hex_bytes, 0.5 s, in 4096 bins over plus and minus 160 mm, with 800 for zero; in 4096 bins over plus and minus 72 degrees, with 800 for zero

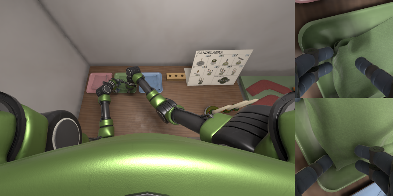R -145 832 426, -15 93 33, 27 -28 92, 29, tips 0 -24 146, 12 23 147, -12 22 147. L -248 832 426, 8 95 29, 27 -30 91, 30, tips 0 24 146, 12 -23 147, -12 -23 146. Base. Head 0 69. Camera 871, 0 93 36, 100 0 0

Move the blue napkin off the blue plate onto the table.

7F17C67D9800800800C358008008008007F47FB8008008007E87C87DF800800800C5C8007F280480080C7F880080C808800800800800800
